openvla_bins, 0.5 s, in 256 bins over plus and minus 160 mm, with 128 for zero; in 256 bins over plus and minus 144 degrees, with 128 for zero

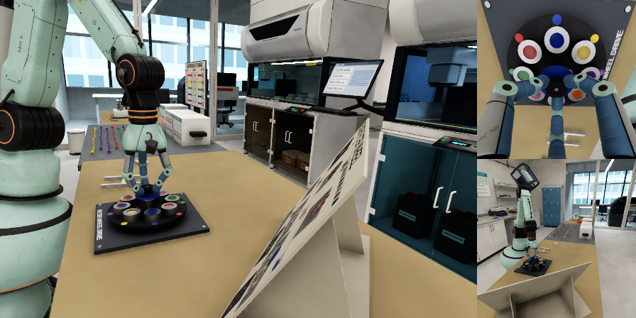R -212 64 647, -4 96 27, -100 -5 4, 23, tips 0 -19 146, 17 9 146, -16 11 146. Base. Camera 328, 4 -96 -27

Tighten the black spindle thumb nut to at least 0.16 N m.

128 128 128 128 135 130 15 128 125 129 131 130 130 124 130 130 128 128 128
